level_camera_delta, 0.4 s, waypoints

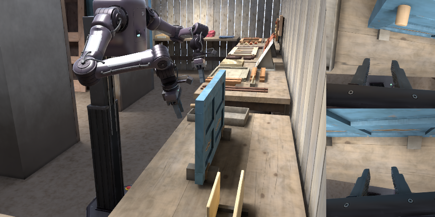R 61 427 1291, 29 94 18, -18 24 -95, 40. L 209 384 1718, 13 96 -24, -25 -20 -95, 40. Base. Camera 692, -1 30 95, 100 3 0

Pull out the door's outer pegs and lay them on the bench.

R475431410485508524500 L495445489528508514500 B500500500
